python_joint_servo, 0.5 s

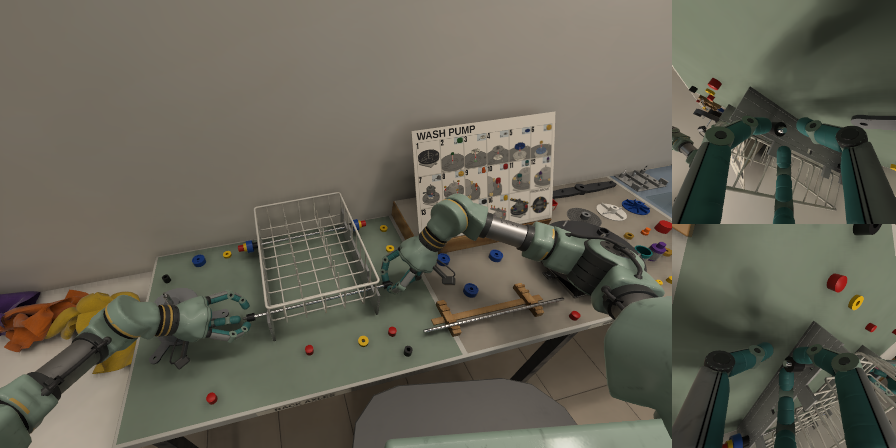R joints 73 23 -78 88 -110 84 113, 509 18 904, -11 49 -86, -18 84 50, 24, tips 0 -23 147, 15 12 144, -15 12 144. L joints 71 86 -93 98 -52 53 54, 437 388 912, 36 -69 -63, 18 71 -68, 35, tips 0 25 147, 22 -13 147, -22 -13 146. Torso joints 366. Base. Camera 42 176 1571, 72 -3 -69, -6 -100 -2
right.servo_j([1.282, 0.404, -1.363, 1.528, -1.920, 1.474, 1.975])
right.gripper.move(0.024)
right.move_thumb(0.000, -0.023, 0.147)
right.move_index(0.015, 0.012, 0.144)
right.move_middle(-0.015, 0.012, 0.144)
left.servo_j([1.233, 1.501, -1.624, 1.716, -0.915, 0.919, 0.940])
left.gripper.move(0.035)
left.move_thumb(0.000, 0.025, 0.147)
left.move_index(0.022, -0.013, 0.147)
left.move_middle(-0.022, -0.013, 0.146)
torso.move(0.366)
base.move(0.000, 0.000, 0.000)

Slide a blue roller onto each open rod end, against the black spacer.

right.servo_j([1.336, 0.518, -1.366, 1.568, -1.885, 1.573, 1.834])
right.gripper.move(0.028)
right.move_index(0.019, 0.012, 0.147)
right.move_middle(-0.019, 0.011, 0.147)
left.servo_j([1.586, 1.368, -1.505, 1.820, -1.616, 1.551, 1.213])
left.gripper.move(0.036)
left.move_thumb(0.000, 0.026, 0.147)
left.move_index(0.022, -0.013, 0.146)
torso.move(0.367)
